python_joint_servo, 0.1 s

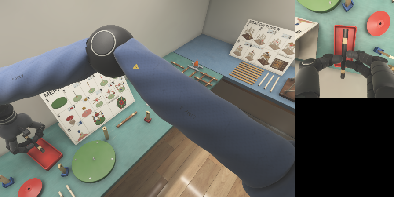R joints 109 -5 -125 61 -66 34 55, 919 136 104, -1 -1 -100, -22 97 0, 7, tips 0 -17 159, 15 12 160, -15 12 161. Torso joints 568. Base. Camera 305 41 783, 48 -49 -72, -71 -71 1
arm.servo_j([1.903, -0.090, -2.180, 1.071, -1.160, 0.593, 0.954])
arm.gripper.move(0.007)
arm.move_thumb(0.000, -0.017, 0.159)
arm.move_index(0.015, 0.012, 0.160)
arm.move_middle(-0.015, 0.012, 0.161)
torso.move(0.568)
base.move(0.000, 0.000, 0.000)

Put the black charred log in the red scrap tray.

arm.servo_j([1.866, -0.086, -2.181, 1.079, -1.132, 0.544, 0.971])
arm.gripper.move(0.000)
arm.move_thumb(0.000, -0.012, 0.156)
arm.move_index(0.015, 0.008, 0.158)
arm.move_middle(-0.015, 0.007, 0.158)
